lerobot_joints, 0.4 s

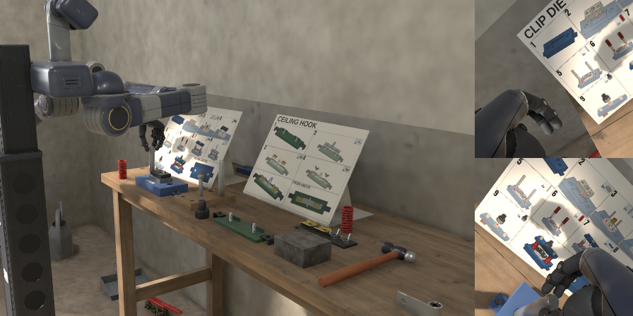R joints -14 94 -89 93 57 -95 95, 384 161 138, 1 0 -100, 98 17 1, 18, tips 16 29 124, 25 59 125, 6 64 125, -10 43 56, -22 41 51. L joints 94 77 -59 109 80 -87 9, 402 420 201, 0 0 -100, -100 0 0, 36, tips 15 -21 124, 24 -72 125, 7 -72 125, -10 -41 66, -21 -39 60. Torso joints 522. Base. Camera -437 -1570 526, 56 80 -22, 82 -57 0
{"right_j1.pos": -14.1, "right_j2.pos": 94.2, "right_j3.pos": -89.4, "right_j4.pos": 92.5, "right_j5.pos": 56.6, "right_j6.pos": -94.6, "right_j7.pos": 94.9, "right_grip.pos": 18, "right_thumb_x.pos": 15.8, "right_thumb_y.pos": 29.2, "right_thumb_z.pos": 123.9, "right_index_x.pos": 25.2, "right_index_y.pos": 59.5, "right_index_z.pos": 125.4, "right_middle_x.pos": 6.2, "right_middle_y.pos": 64.2, "right_middle_z.pos": 125.0, "right_ring_x.pos": -10.1, "right_ring_y.pos": 43.0, "right_ring_z.pos": 55.7, "right_little_x.pos": -21.8, "right_little_y.pos": 41.4, "right_little_z.pos": 50.8, "left_j1.pos": 93.7, "left_j2.pos": 77.1, "left_j3.pos": -59.1, "left_j4.pos": 108.7, "left_j5.pos": 80.3, "left_j6.pos": -86.6, "left_j7.pos": 8.9, "left_grip.pos": 38, "left_thumb_x.pos": 14.7, "left_thumb_y.pos": -21.1, "left_thumb_z.pos": 123.8, "left_index_x.pos": 23.6, "left_index_y.pos": -72.1, "left_index_z.pos": 125.4, "left_middle_x.pos": 6.6, "left_middle_y.pos": -72.1, "left_middle_z.pos": 125.0, "left_ring_x.pos": -9.7, "left_ring_y.pos": -40.5, "left_ring_z.pos": 65.7, "left_little_x.pos": -21.5, "left_little_y.pos": -39.1, "left_little_z.pos": 59.6, "t1.pos": 521.7, "forward.pos": 0.0, "left.pos": 0.0, "turn_left.pos": 0.0}

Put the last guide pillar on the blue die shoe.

{"right_j1.pos": -3.6, "right_j2.pos": 98.0, "right_j3.pos": -85.1, "right_j4.pos": 100.5, "right_j5.pos": 60.9, "right_j6.pos": -95.8, "right_j7.pos": 91.6, "right_grip.pos": 37, "right_thumb_x.pos": 14.8, "right_thumb_y.pos": 21.3, "right_thumb_z.pos": 124.0, "right_index_x.pos": 24.2, "right_index_y.pos": 71.5, "right_index_z.pos": 125.4, "right_middle_x.pos": 6.1, "right_middle_y.pos": 72.8, "right_middle_z.pos": 124.9, "right_ring_x.pos": -10.0, "right_ring_y.pos": 40.3, "right_ring_z.pos": 63.8, "right_little_x.pos": -22.0, "right_little_y.pos": 39.9, "right_little_z.pos": 56.1, "left_j1.pos": 93.6, "left_j2.pos": 77.2, "left_j3.pos": -59.1, "left_j4.pos": 108.8, "left_j5.pos": 80.3, "left_j6.pos": -86.7, "left_j7.pos": 9.0, "left_grip.pos": 38, "left_thumb_x.pos": 14.8, "left_thumb_y.pos": -20.9, "left_thumb_z.pos": 123.8, "left_index_x.pos": 23.5, "left_index_y.pos": -71.6, "left_index_z.pos": 125.3, "left_middle_x.pos": 6.6, "left_middle_y.pos": -71.2, "left_middle_z.pos": 124.9, "left_ring_x.pos": -9.7, "left_ring_y.pos": -40.4, "left_ring_z.pos": 64.9, "left_little_x.pos": -21.2, "left_little_y.pos": -39.0, "left_little_z.pos": 59.0, "t1.pos": 521.4, "forward.pos": -0.2, "left.pos": -0.1, "turn_left.pos": 0.0}
